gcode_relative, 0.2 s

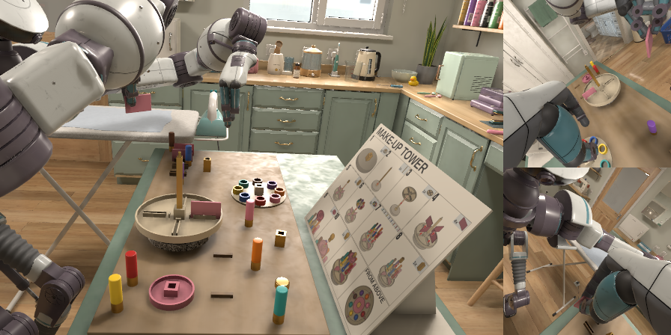R 425 96 1115, -4 7 -100, -69 72 8, 0, tips 22 48 153, 25 68 155, 9 56 78. L 638 228 1059, 0 0 -100, -14 99 0, 19, tips 21 -30 153, 23 -86 155, 9 -54 92. Camera 907 -739 1343, -19 90 -39, 97 23 7

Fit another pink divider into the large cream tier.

T1 G91 G1 X16.1 Y-46.9 Z13.5 A0.3 B0.4 C9.4 S0.0
T2 G91 G1 X0.0 Y-0.1 Z0.0 A0.0 B0.0 C0.0 S19.9
